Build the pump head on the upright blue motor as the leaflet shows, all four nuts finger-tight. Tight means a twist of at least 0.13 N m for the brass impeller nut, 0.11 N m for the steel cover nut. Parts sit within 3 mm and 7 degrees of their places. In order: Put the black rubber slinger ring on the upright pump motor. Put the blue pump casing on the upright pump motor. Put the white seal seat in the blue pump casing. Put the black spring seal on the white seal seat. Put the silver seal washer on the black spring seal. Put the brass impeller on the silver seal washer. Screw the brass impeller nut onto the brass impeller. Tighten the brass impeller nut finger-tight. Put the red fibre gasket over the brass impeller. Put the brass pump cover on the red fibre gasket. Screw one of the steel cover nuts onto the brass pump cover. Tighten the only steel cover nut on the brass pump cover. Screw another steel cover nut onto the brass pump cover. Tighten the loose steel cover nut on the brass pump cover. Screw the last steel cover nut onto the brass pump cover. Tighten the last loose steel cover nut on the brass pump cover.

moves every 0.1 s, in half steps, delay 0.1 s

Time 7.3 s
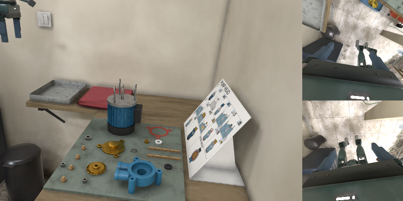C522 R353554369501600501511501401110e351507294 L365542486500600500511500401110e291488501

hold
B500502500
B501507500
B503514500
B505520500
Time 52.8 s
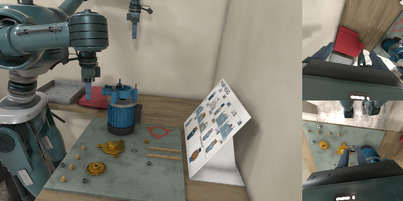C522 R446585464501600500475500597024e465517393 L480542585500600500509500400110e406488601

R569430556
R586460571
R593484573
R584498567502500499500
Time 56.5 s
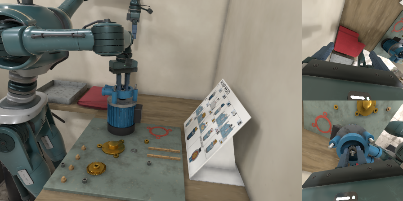C522 R476586488500600500419500441024e473523413 L480542585500600500509500400110e406488601

R498498501498464501500
R498498501500478500500
R498496501500486500500
hold
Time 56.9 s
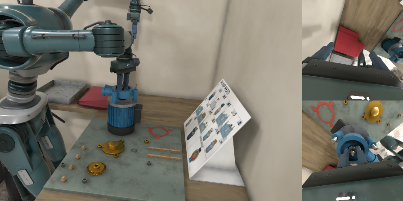C522 R476586488500600500440500420024e473524414 L480542585500600500509500400110e406488601

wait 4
R500500500
hold
hold
hold
R500500500500500500510
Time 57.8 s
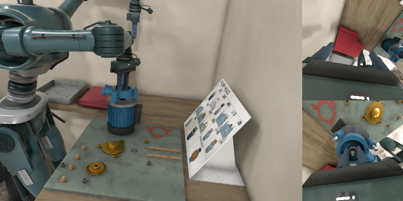C522 R476586488500600500442499419024e473524414 L480542585500600500509500400110e406488601

R500500500500500500507
hold
hold
R500496500
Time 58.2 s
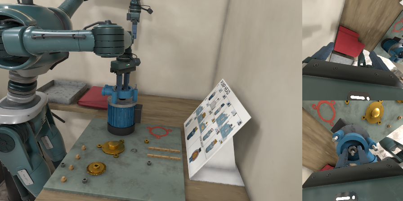C522 R476586488500600500442499419031e473524414 L480542585500600500509500400110e406488601

R499488498
R499484498502500499484
hold
hold
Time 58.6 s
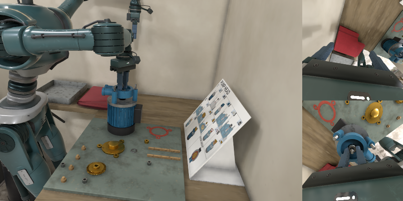C522 R476584488500600500442500419018e473523413 L480542585500600500509500400110e406488601

hold
R501504502
R500514500
R500522500
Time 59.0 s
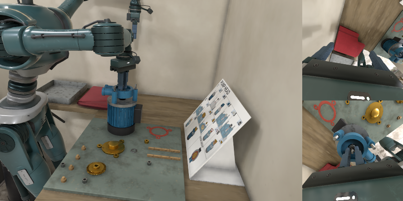C522 R476584488500600500442500419015e472523413 L480542585500600500509500400110e406488601

R500524500
R500526500
hold
hold
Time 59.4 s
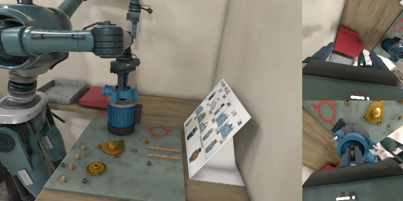C522 R476586488500600501442501419015e473524413 L479541585500600500509500400110e406488601

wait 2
R499502498
R499480498
R500442500
R504412495500500500527
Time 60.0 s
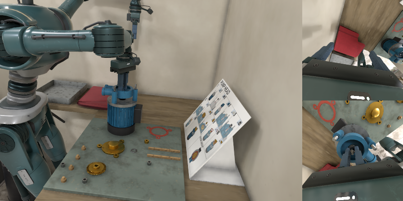C522 R476583488500600500442500419015e473524413 L480542585500600500509500400110e406488601

R515418467
R529444434
R534500418
R534552418
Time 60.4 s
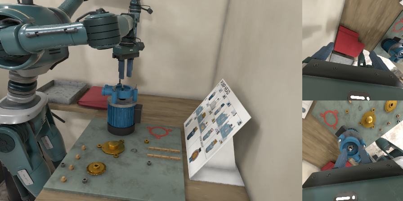C522 R480569479500600501442501419041e470517407 L480542585500600500509500400110e406488601

R532586425
R529600434e483542450
R527604438
R525602439
